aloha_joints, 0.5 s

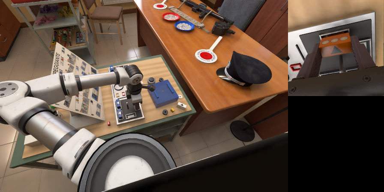R joints -53 96 105 131 95 75 12, 593 -68 78, 0 0 -100, -100 0 0, 49. Torso joints 609. Base. Camera 239 -18 668, 54 -15 -83, -26 -97 0
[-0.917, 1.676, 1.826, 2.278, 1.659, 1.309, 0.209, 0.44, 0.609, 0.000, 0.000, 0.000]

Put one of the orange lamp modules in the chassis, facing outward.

[-0.908, 1.657, 1.861, 2.267, 1.695, 1.294, 0.205, 0.35, 0.609, 0.000, 0.000, 0.000]
